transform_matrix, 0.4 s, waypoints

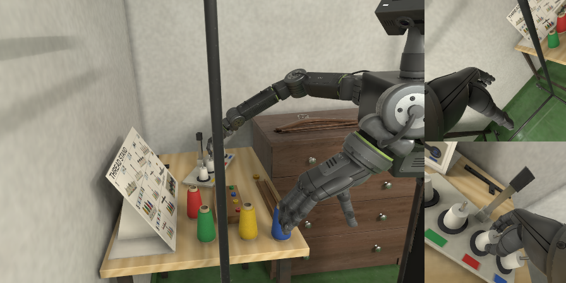R 618 -450 59, 0 -1 -100, 97 -25 0, 25, tips 12 19 105, 20 57 106, 5 56 106, -9 35 48, -18 35 44. L 370 421 318, 0 0 -100, -100 0 0, 81, tips 13 10 103, 18 -89 104, 3 -89 105, -11 -90 102, -24 -88 86. Base. Camera 476 829 605, 11 -93 -35, -99 -10 -6
right matrix: 0.251 0.968 -0.001 0.618 0.968 -0.251 -0.010 -0.450 -0.010 0.001 -1.000 0.059; gripper: 0.025; thumb: 0.012 0.019 0.105; index: 0.020 0.057 0.106; middle: 0.005 0.056 0.106; ring: -0.009 0.035 0.048; little: -0.018 0.035 0.044
left matrix: 0.000 -1.000 -0.002 0.370 -1.000 0.000 -0.001 0.421 0.001 0.002 -1.000 0.318; gripper: 0.081; thumb: 0.013 0.010 0.103; index: 0.018 -0.089 0.104; middle: 0.003 -0.089 0.105; ring: -0.011 -0.090 0.102; little: -0.024 -0.088 0.086
base: 0.000 0.000 0.000

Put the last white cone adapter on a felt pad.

right gripper: 0.029; thumb: 0.012 0.017 0.105; index: 0.021 0.060 0.106; middle: 0.005 0.059 0.106; ring: -0.009 0.036 0.048; little: -0.018 0.034 0.045
left matrix: 0.000 -1.000 -0.001 0.369 -1.000 0.000 -0.001 0.421 0.001 0.001 -1.000 0.318
